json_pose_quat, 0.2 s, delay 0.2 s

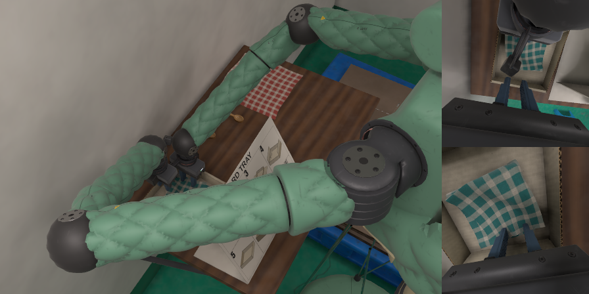R 656 249 20, -1 3 -100, 96 26 0, 32. L 629 360 143, 2 -12 -99, -97 -26 1, 22. Base. Camera -150 799 1534, 45 -39 -81, -66 -75 -1
{"right": {"position": [0.656, 0.249, 0.020], "rotation": [0.015, -0.607, -0.794, -0.009], "gripper": 0.032}, "left": {"position": [0.629, 0.360, 0.143], "rotation": [0.040, 0.791, -0.608, 0.046], "gripper": 0.022}, "base": [0.000, 0.000, 0.000]}

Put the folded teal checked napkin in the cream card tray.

{"right": {"position": [0.656, 0.250, 0.019], "rotation": [0.013, -0.607, -0.794, -0.009], "gripper": 0.027}}
